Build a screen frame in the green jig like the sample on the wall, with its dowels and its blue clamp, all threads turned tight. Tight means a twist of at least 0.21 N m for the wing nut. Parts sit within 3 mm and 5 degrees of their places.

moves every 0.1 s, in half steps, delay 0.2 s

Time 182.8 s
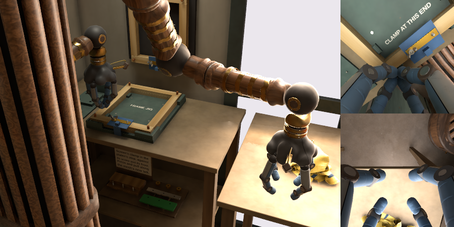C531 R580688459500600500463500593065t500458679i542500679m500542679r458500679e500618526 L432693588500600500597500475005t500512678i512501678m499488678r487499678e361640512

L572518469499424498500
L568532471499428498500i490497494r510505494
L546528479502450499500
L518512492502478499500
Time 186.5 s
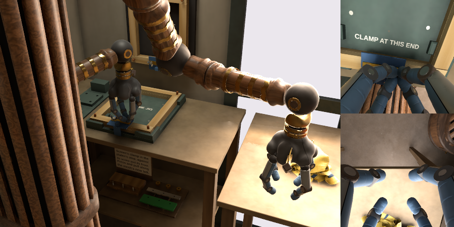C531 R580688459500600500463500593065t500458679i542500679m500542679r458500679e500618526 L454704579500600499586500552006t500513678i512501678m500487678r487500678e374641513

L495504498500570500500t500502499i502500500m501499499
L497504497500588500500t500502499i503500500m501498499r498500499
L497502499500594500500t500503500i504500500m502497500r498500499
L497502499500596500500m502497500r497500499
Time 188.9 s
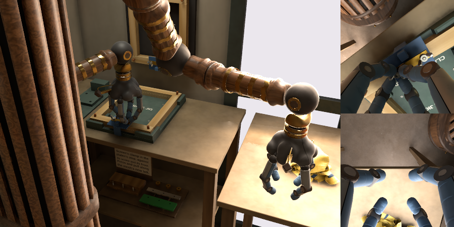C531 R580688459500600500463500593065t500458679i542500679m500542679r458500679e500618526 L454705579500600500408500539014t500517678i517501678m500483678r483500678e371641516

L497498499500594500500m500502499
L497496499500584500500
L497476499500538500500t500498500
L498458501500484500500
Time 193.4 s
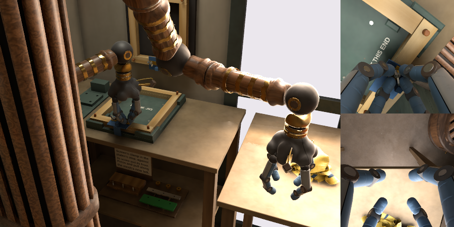C531 R580688459500600500463500593065t500458679i542500679m500542679r458500679e500618526 L454705579499600500576500435016t500518679i518499679m500483678r482501679e373641514

L497500499498594501500
L497500499500596500500
L497498499500596500500
L497498499500594500500i498501499
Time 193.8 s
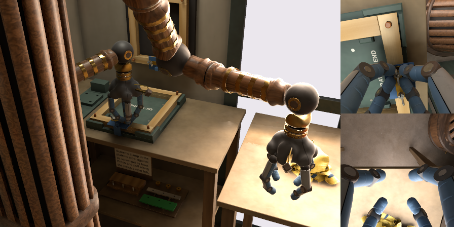C531 R580688459500600500463500593065t500458679i542500679m500542679r458500679e500618526 L454705579499600500515500401016t500518679i518500679m500483678r482500679e372641515

L497500499500594500500r501498499
L497500499500594500500
L497500499500596500500
L497498499500596500500i498501498
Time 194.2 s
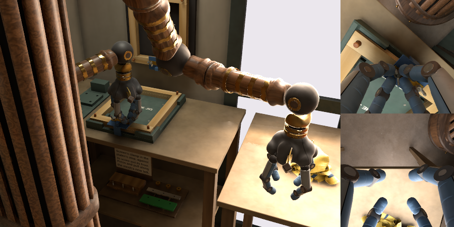C531 R580688459500600500463500593065t500458679i542500679m500542679r458500679e500618526 L454705579499600500445500416016t500518679i518500679m500483678r482500679e372641516

L498498501500594500500r501498500
L497498499500594500500
L497498499500594500500
L497500499500596500500
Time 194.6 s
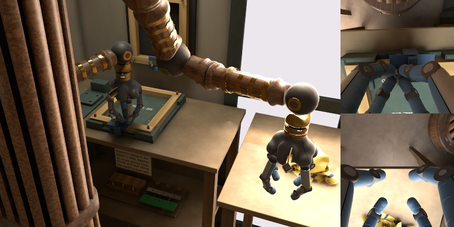C531 R580688459500600500463500593065t500458679i542500679m500542679r458500679e500618526 L454705579500600501403500474016t500518679i518500679m500483678r482500678e371641516

L499500498500596500500
L497498499500594500500r500499500
L497498499500594500500i499501500
L498500501500594500500
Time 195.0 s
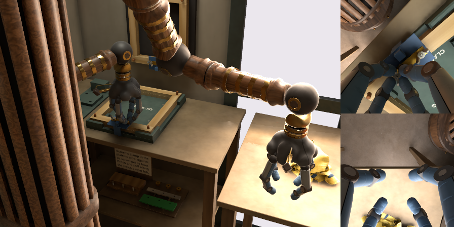C531 R580688459500600500463500593065t500458679i542500679m500542679r458500679e500618526 L454705579500600501411500545016t500518679i517500678m500483678r483499679e370641516

L498488501500570500500
L499466498500516500500
L497460499500464500500
L497478499500430500500i499500500r501500500
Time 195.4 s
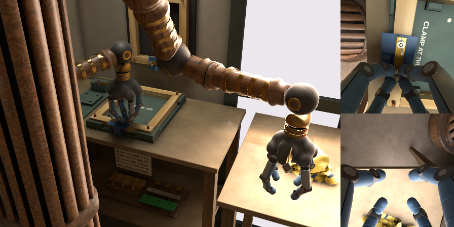C531 R580688459500600500463500593065t500458679i542500679m500542679r458500679e500618526 L454703579500600500457500590016t500518679i518500679m500483678r482499679e370641517

L497494499500412500500i500499500r500501500
L497500499500406500500i501499500
L498500501500404500500r500501500
L497500499500404500500
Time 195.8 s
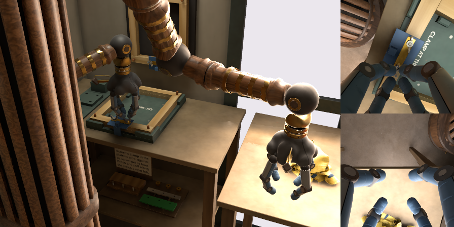C531 R580688459500600500463500593065t500458679i542500679m500542679r458500679e500618526 L454699579500600501421500562016t500518679i517501679m500483678r482499679e371641517

L497498499500406500500
L497498499500406500500
L497500499500406500500
L497500499500404500500
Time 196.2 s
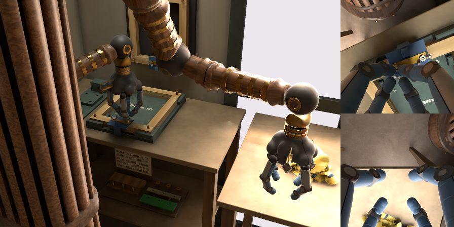C531 R580688459500600500463500593065t500458679i542500679m500542679r458500679e500618526 L454699579499600501400499493016t500518679i518500678m500483678r482500679e371641516

L498498501499404498500
L498498501499406498500
L497498499500406500500
L497500499500406500500
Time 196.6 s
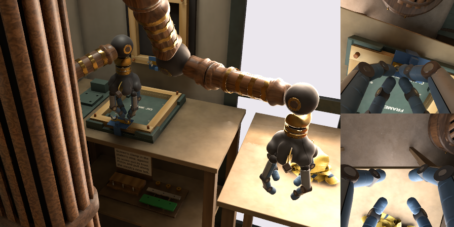C531 R580688459500600500463500593065t500458679i542500679m500542679r458500679e500618526 L454699579499600500437500422016t500518679i518500678m500483678r482500679e372641516

L497500499502406499500
L497498499502406499500
L497498499500406500500
L497500499500404500500
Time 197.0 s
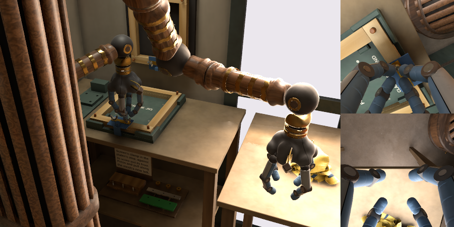C531 R580688459500600500463500593065t500458679i542500679m500542679r458500679e500618526 L454699579499600500495500400016t500518679i518500678m500483678r482500679e372641516

L497500499500404500500
L497498499502406499500
L496498500502406499500
L497498499499406498500
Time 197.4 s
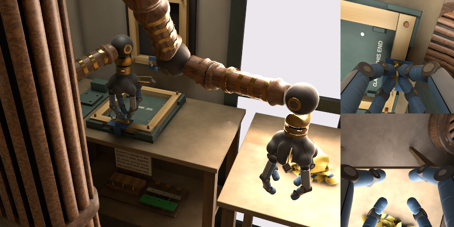C531 R580688459500600500463500593065t500458679i542500679m500542679r458500679e500618526 L454699579499600499563500422016t500518679i518500678m500483678r482500679e373641516

L497500499499406498500
L497500499500406500500
L497500499500404500500
L497504499502418499500
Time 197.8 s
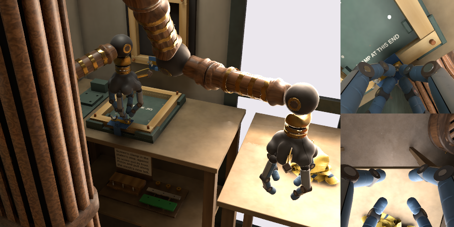C531 R580688459500600500463500593065t500458679i542500679m500542679r458500679e500618526 L454699579500600499599500483016t500518679i518500678m500483678r482500679e373641515

L497524499500468500500
L497538499500522500500
L497526499500562500500
L497510499500586500500
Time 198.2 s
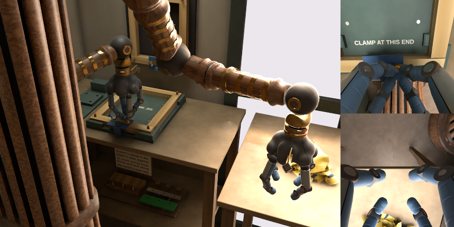C531 R580688459500600500463500593065t500458679i542500679m500542679r458500679e500618526 L454701579500600499594500535016t500518679i518500678m500483678r482500679e373641514

L497500499500594500500t500499500
L497500499500594500500
L497500499499594498500m501500501
L497500499499596498500
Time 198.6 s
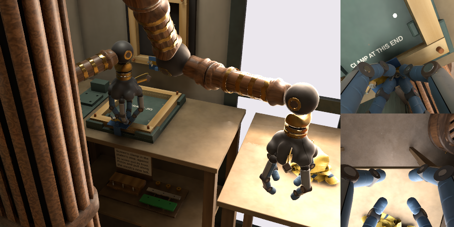C531 R580688459500600500463500593065t500458679i542500679m500542679r458500679e500618526 L454705579499600499597501478016t500518679i518500678m499482679r482500679e373641515

L497498499500596500500m502500500
L497498499500594500500
L498500501500594500500
L497500499500596500500
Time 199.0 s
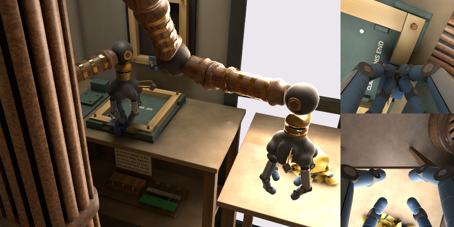C531 R580688459500600500463500593065t500458679i542500679m500542679r458500679e500618526 L454705579499600500550500414017t500518679i518500678m499482679r482500679e372641515

L497498499500596500500t500499500m502501500
L497498499500594500500
L498498501500594500500
L498500501500594500500
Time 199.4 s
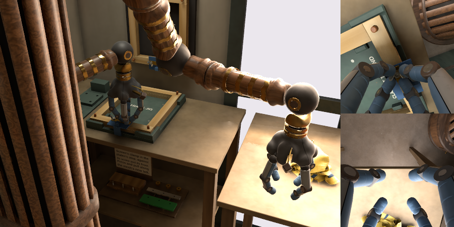C531 R580688459500600500463500593065t500458679i542500679m500542679r458500679e500618526 L454705579499600500489500401017t500518679i518500678m500482679r482500679e372641515

L497500499500596500500m502501499
L497498499500596500500t500498499
L499498498500594500500
L497500499500594500500
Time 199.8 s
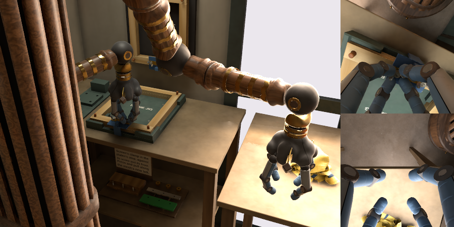C531 R580688459500600500463500593065t500458679i542500679m500542679r458500679e500618526 L454705579499600501426500433016t500518679i518500678m500482679r482500679e371641516

L497500499500594500500
L499498498500596500500t500499499m501502499
L497498499500596500500
L497498499500594500500
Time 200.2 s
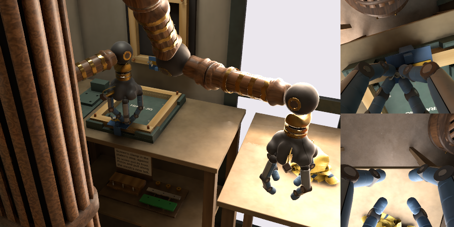C531 R580688459500600500463500593065t500458679i542500679m500542679r458500679e500618526 L454705579500600501400500508016t500517679i518500678m501482679r482500679e371641516

L497498499500594500500
L498498501500594500500m500502499
L497498499500592500500
L497480499500550500500
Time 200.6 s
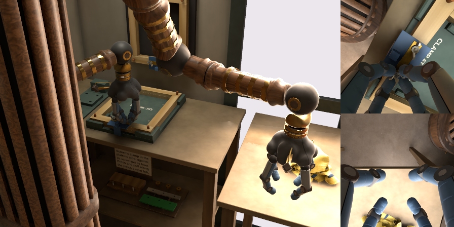C531 R580688459500600500463500593065t500458679i542500679m500542679r458500679e500618526 L454705579500600500425500566016t500518679i518500678m501482679r482500679e370641517

L497460499500496500500
L497464499500480500500
Lt500501500m500500501
hold
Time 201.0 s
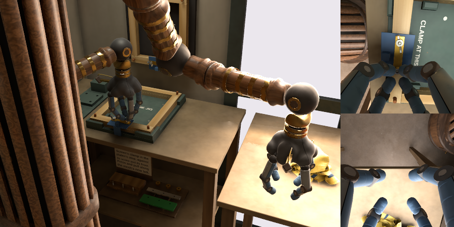C531 R580688459500600500463500593065t500458679i542500679m500542679r458500679e500618526 L454699579500600500451500587014t500517678i518500678m500483678r482500679e370641517

L498500501
Lm500499500
hold
L497500499500484500500
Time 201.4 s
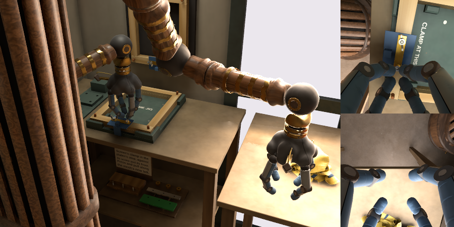C531 R580688459500600500463500593065t500458679i542500679m500542679r458500679e500618526 L454699579500600500449500586015t500518678i518500678m500483679r482500679e371641517

L497498499500448500500
L497498499500418500500
L497500499502406499500
L497500499502404499500
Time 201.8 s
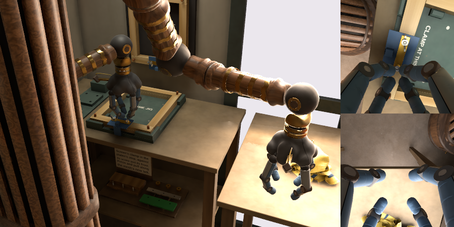C531 R580688459500600500463500593065t500458679i542500679m500542679r458500679e500618526 L454699579500600500434500575016t500518678i518500678m500482679r482500679e371641517

L497498499500406500500
L499498498500406500500
L499500498500406500500
L497500499499406498500
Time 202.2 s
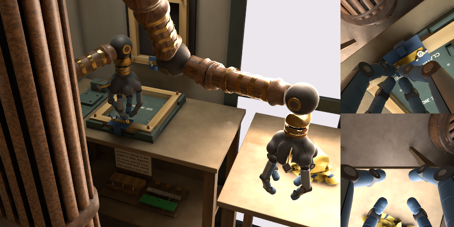C531 R580688459500600500463500593065t500458679i542500679m500542679r458500679e500618526 L454699579499600501401499513016t500518678i518500678m500482679r482500679e371641517

L497498499499406498500
L497498499500404500500
L498498501500404500500
L497500499500406500500
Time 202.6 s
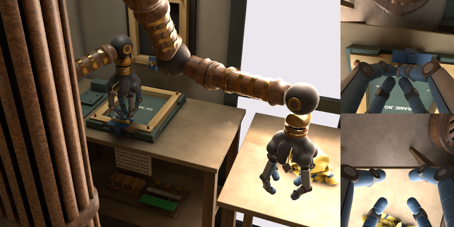C531 R580688459500600500463500593065t500458679i542500679m500542679r458500679e500618526 L454699579499600500422500437016t500518678i518500678m500482679r482500679e372641517

L496500500500406500500
L497498499502406499500
L497498499502406499500
L497500499500404500500
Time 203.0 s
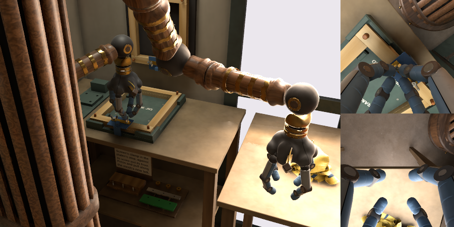C531 R580688459500600500463500593065t500458679i542500679m500542679r458500679e500618526 L454699579499600500484500401016t500518678i518500678m500482679r482500679e372641516

L497500499500404500500
L498498501502406499500
L498498501502406499500
L497498499499406498500
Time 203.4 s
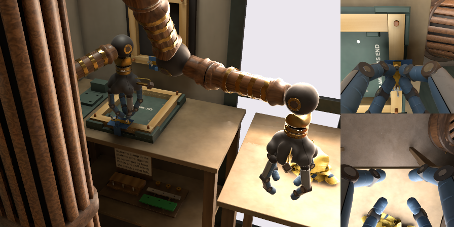C531 R580688459500600500463500593065t500458679i542500679m500542679r458500679e500618526 L454699579499600500546500411016t500518678i518500678m500482679r482500679e373641516

L497500499499406498500
L497500499500406500500
L497498499500406500500
L497498499502406499500
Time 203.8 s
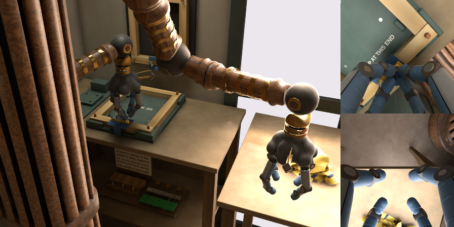C531 R580688459500600500463500593065t500458679i542500679m500542679r458500679e500618526 L454699579500600499596500473016t500518678i518500678m500482679r482500679e373641515

L497504499502414499500
L497522499500462500500
L497538497500516500500
L497530499500558500500
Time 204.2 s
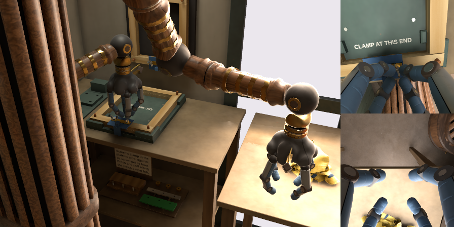C531 R580688459500600500463500593065t500458679i542500679m500542679r458500679e500618526 L454699579500600500595500533016t500518678i518500678m500482679r482500679e373641515

L497512499500584500500
L497500499500594500500
L497498499500596500500i500502501
L497498499499596498500
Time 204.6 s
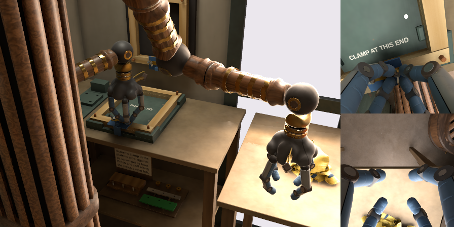C531 R580688459500600500463500593065t500458679i542500679m500542679r458500679e500618526 L454705579499600499600501498016t500518678i518499678m500482679r482501679e373641515

L497500499499594498500
L497500499500594500500i499502500
L497500499500596500500i499502500r500498500
L497500499500596500500i499503500
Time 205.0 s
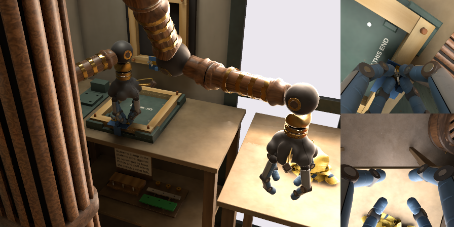C531 R580688459500600500463500593065t500458679i542500679m500542679r458500679e500618526 L454705579500600499573500432016t500518678i518499679m500482679r482501679e372641515

L497500499500594500500i499503499r501498499
L497498499500594500500r501498499
L497498499500596500500
L497500499500596500500
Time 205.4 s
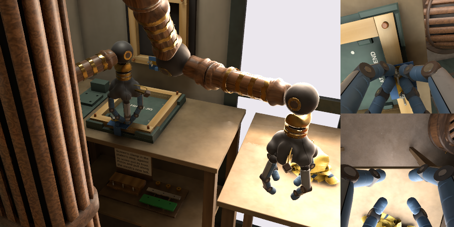C531 R580688459500600500463500593065t500458679i542500679m500542679r458500679e500618526 L454705579499600500509500400016t500518678i518500679m500482679r482500679e372641515

L497498499500594500500r500498500
L498498501500594500500
L497498499500594500500i499501499
L497498499500594500500
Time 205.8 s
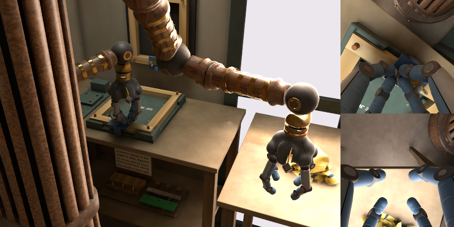C531 R580688459500600500463500593065t500458679i542500679m500542679r458500679e500618526 L454705579499600500441500420016t500518678i518500679m500482679r482500678e371641516

L497500499500596500500
L499500498500596500500i498501499
L497498499500594500500
L498498501500594500500
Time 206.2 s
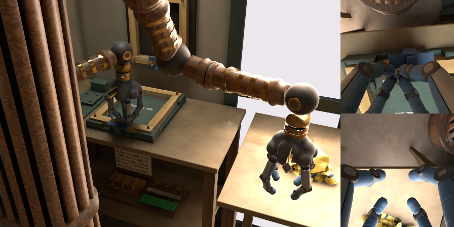C531 R580688459500600500463500593065t500458679i542500679m500542679r458500679e500618526 L454705579500600501401500489016t500518678i518500679m500482679r482500679e371641516

L497500499500596500500
L497498499500594500500
L497498499500594500500
L498498501500594500500
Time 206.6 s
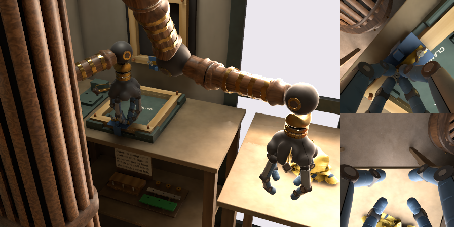C531 R580688459500600500463500593065t500458679i542500679m500542679r458500679e500618526 L454705579500600500418500557016t500518678i518500679m500482679r482500679e370641517

L498482501500554500500i498501500r501499500
L497460499500500500500
L497464499502452499500
L497484499500420500500i499500500r500501500
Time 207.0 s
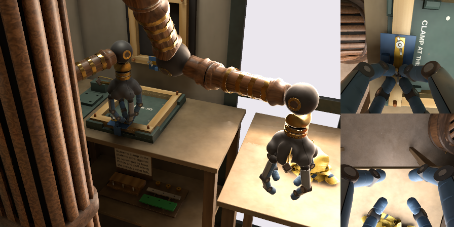C531 R580688459500600500463500593065t500458679i542500679m500542679r458500679e500618526 L454703579500600500456500590016t500518678i518500679m500482679r482499679e370641517

L497498499500408500500i501499500
L497500499500406500500
L497500499500404500500
L497498499500404500500
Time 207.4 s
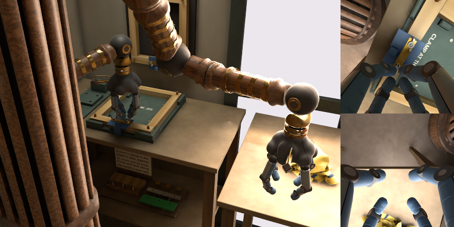C531 R580688459500600500463500593065t500458679i542500679m500542679r458500679e500618526 L454699579500600501418500557016t500518678i517501679m500482679r483500679e371641517

L497498499500406500500
L499500498500406500500
L498500501500406500500
L498498501500406500500
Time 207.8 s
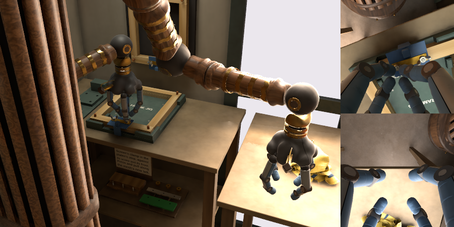C531 R580688459500600500463500593065t500458679i542500679m500542679r458500679e500618526 L454698579499600501401500488016t500518678i517500679m500482679r482500679e371641517

L497498499499406498500
L497500499499404498500
L497500499500404500500
L497498499500406500500
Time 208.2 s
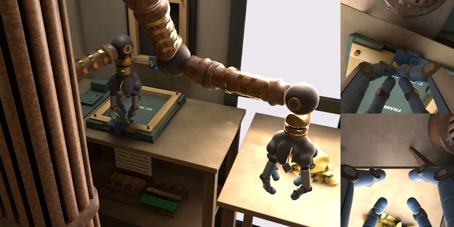C531 R580688459500600500463500593065t500458679i542500679m500542679r458500679e500618526 L454699579499600500434499425016t500518678i517500679m500482679r482500679e372641517

L497498499502406499500
L497498499502406499500
L497500499500406500500
L497500499500406500500
